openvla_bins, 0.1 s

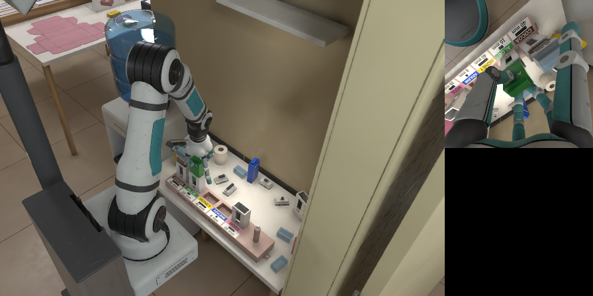R -94 48 1420, -7 59 80, 70 -55 46, 22, tips 0 -20 146, 99 -33 140, 11 16 146, -11 15 145, -96 -31 143. Base. Camera 1185, 3 -74 -68

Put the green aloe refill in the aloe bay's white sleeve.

128 134 133 128 128 128 13 128 128 128 128 128 128 128 128 128 128 128 128 128 128 128 128 128 128
